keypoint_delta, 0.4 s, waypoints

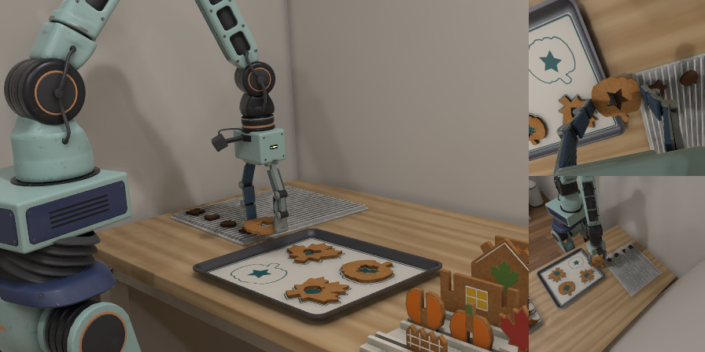R -29 434 1492, 0 100 1, -57 -1 82, 93. Base. Camera 1335, -2 23 97, 100 7 0

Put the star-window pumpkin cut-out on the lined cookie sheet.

R491510400507500513489500487 B499500500
